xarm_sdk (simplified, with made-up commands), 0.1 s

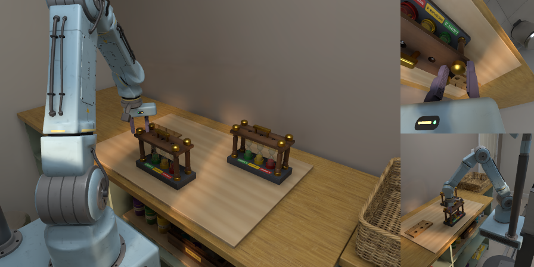R 408 258 167, 0 0 -100, -80 60 0, 36. Base. Camera -135 -514 614, 67 59 -45, 65 -76 -1
arm.set_servo_cartesian([408.5, 257.7, 166.8, 179.8, 0.1, -126.7])
arm.set_gripper_position(426)
base.move(0.0, 0.0, 0.0)

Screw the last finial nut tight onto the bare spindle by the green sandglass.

arm.set_servo_cartesian([405.3, 249.2, 166.8, 179.8, 0.1, -98.2])
base.move(0.0, 0.1, 0.0)
